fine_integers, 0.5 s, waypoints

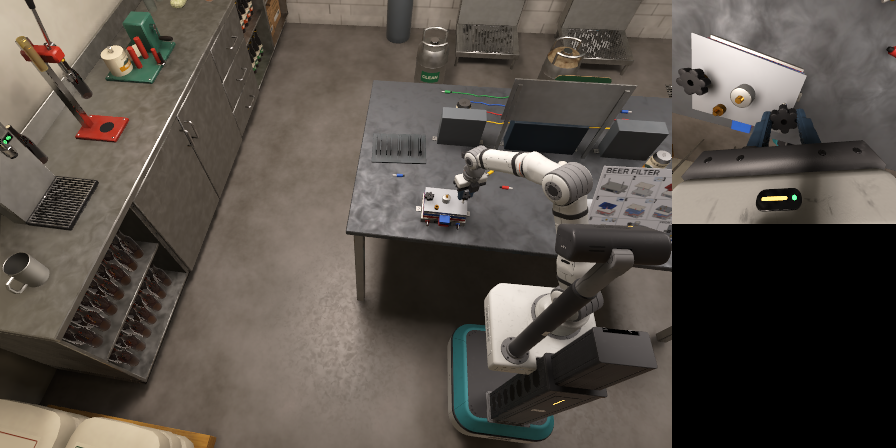R 501 305 132, 0 -1 -100, 37 -93 1, 35. Base. Camera -507 605 1493, 52 12 -85, 13 -99 -6
50103,30462,13248,30777,5912,-46,3513,0,0,0

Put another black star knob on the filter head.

50103,30462,10648,30784,5914,-14,0,-44,1,14
